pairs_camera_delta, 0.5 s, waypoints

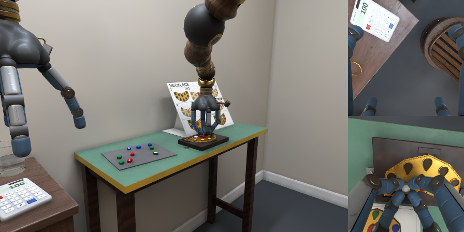R 149 75 1058, 1 98 20, -100 3 -9, 17, tips 0 -19 178, 18 0 178, 0 18 178, -18 0 178. L -281 24 392, 0 98 19, 78 -13 62, 195, tips 0 110 179, 110 0 179, 0 -110 179, -110 0 179. Camera 323, 0 -98 -20

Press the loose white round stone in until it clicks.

R: position x=+0 y=-8 z=-2 grip=+5 thumb thumb_x=+0 thumb_y=-2 thumb_z=+1 index index_x=+2 index_y=+0 index_z=+1 middle middle_x=+0 middle_y=+2 middle_z=+1 ring ring_x=-2 ring_y=+0 ring_z=+1 | L: rotation rx=-0.1 ry=+0.0 rz=+0.0
